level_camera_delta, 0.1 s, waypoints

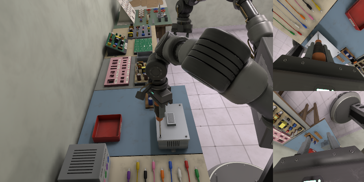R 204 549 1118, -13 94 -31, 92 0 -39, 55. L 34 561 582, 0 100 0, -47 0 89, 29. Camera 782, -6 61 79, 100 10 0

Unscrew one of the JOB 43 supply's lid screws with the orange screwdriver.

R500500500499499500500 L502499500500560500471
